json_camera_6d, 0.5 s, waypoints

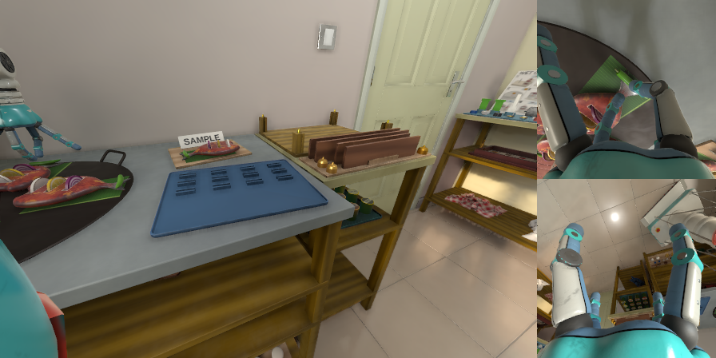R 434 -7 -187, 0 89 45, -77 -29 57, 126, tips 0 -73 123, 72 0 123, 0 72 123, -72 0 123. L -620 -64 526, 1 90 44, -38 -40 83, 13, tips 0 14 123, 96 0 108, 0 -13 123, -93 0 111. Base. Head 40 27. Camera 222, 0 -89 -45
{"right": {"position": [0.434, -0.007, -0.187], "rotation": [-0.643, 0.347, -0.683, -0.766, -0.292, 0.572], "gripper": 0.126, "thumb": [0.000, -0.073, 0.123], "index": [0.072, 0.000, 0.123], "middle": [0.000, 0.072, 0.123], "ring": [-0.072, 0.000, 0.123]}, "left": {"position": [-0.620, -0.064, 0.526], "rotation": [-0.925, 0.174, -0.337, -0.379, -0.401, 0.834], "gripper": 0.013, "thumb": [0.000, 0.014, 0.123], "index": [0.096, 0.000, 0.108], "middle": [0.000, -0.013, 0.123], "ring": [-0.093, 0.000, 0.111]}, "base": [0.000, 0.000, 0.000], "head": [0.698, 0.471]}

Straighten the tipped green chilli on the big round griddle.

{"right": {"position": [0.434, -0.007, -0.187], "rotation": [-0.643, 0.347, -0.683, -0.766, -0.292, 0.573], "gripper": 0.126, "thumb": [0.000, -0.073, 0.123], "index": [0.072, 0.000, 0.123], "middle": [0.000, 0.072, 0.123], "ring": [-0.072, 0.000, 0.123]}, "left": {"position": [-0.627, -0.067, 0.530], "rotation": [-0.925, 0.175, -0.336, -0.379, -0.425, 0.822], "gripper": 0.013, "thumb": [0.000, 0.014, 0.123], "index": [0.096, 0.000, 0.108], "middle": [0.000, -0.013, 0.123], "ring": [-0.096, 0.000, 0.109]}, "base": [0.000, 0.000, 0.000], "head": [0.698, 0.471]}
